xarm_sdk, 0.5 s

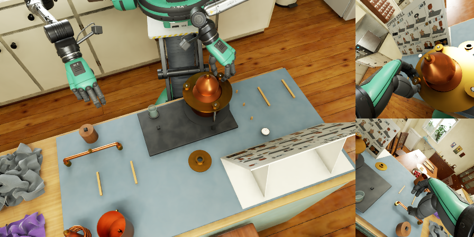R 477 -299 253, 14 5 -99, 92 37 14, 37, tips 15 21 124, 24 73 125, 6 72 125, -10 40 66, -21 39 59. L 390 116 189, 0 0 -100, -66 -75 0, 17, tips 16 -31 124, 24 -64 125, 5 -63 125, -10 -40 61, -21 -40 56. Base. Camera 999 -45 929, -52 -1 -85, 9 99 -7
right.set_servo_cartesian([477.2, -298.6, 253.2, 171.7, 0.3, 112.2])
right.set_gripper_position(324)
right.move_thumb(14.9, 20.8, 124.3)
right.move_index(23.9, 72.6, 125.2)
right.move_middle(6.3, 72.4, 124.9)
right.move_ring(-9.6, 40.1, 66.2)
right.move_little(-21.1, 39.3, 59.5)
left.set_servo_cartesian([389.6, 116.1, 189.3, -180.0, 0.2, -41.7])
left.set_gripper_position(149)
left.move_thumb(15.6, -31.5, 123.8)
left.move_index(24.3, -64.0, 125.4)
left.move_middle(4.9, -62.6, 124.8)
left.move_ring(-9.9, -40.0, 61.3)
left.move_little(-20.8, -39.9, 55.6)
base.move(0.0, 0.0, 0.0)

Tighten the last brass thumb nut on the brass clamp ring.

right.set_servo_cartesian([477.1, -298.3, 253.4, 171.7, 0.3, 112.2])
right.move_thumb(15.0, 20.6, 124.0)
right.move_index(23.5, 72.5, 125.9)
right.move_middle(7.0, 72.2, 125.3)
right.move_ring(-9.6, 40.2, 65.9)
right.move_little(-21.4, 39.7, 59.1)
left.set_servo_cartesian([390.2, 116.5, 188.7, -179.6, 0.1, -82.3])
left.set_gripper_position(2)
left.move_thumb(16.7, -56.6, 113.9)
left.move_index(21.2, -49.6, 120.6)
left.move_middle(5.6, -51.3, 120.5)
left.move_ring(-9.8, -40.9, 56.8)
left.move_little(-21.1, -40.7, 52.5)
